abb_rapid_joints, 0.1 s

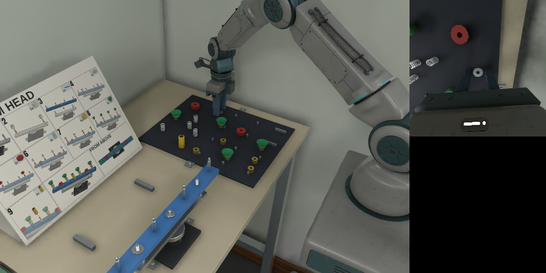R joints 13 53 -14 84 16 45 -33, 609 -227 13, -1 0 -100, 0 -100 0, 34. Torso joints 566. Base. Camera 97 761 738, 40 -69 -60, -86 -51 2
MoveAbsJ [13.2,53.4,-14.4,83.6,15.9,45.3,-33.3], vmax, fine, tool0;
g_MoveTo 33.8;
Set_torso [566.3];
Set_base [0.0,0.0,0.0];

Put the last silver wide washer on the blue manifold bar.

MoveAbsJ [13.3,53.7,-14.4,83.5,16.0,45.0,-33.3], vmax, fine, tool0;
